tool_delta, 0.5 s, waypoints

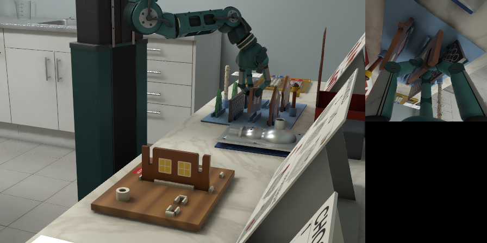R 226 333 1429, 11 97 24, -92 1 39, 3, tips 0 -15 153, 6 4 149, -6 3 151. Base. Camera 1234, 1 29 96, 100 -2 0

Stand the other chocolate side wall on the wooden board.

R501499488499500504515t500527483i479487484m524483478 B500500500
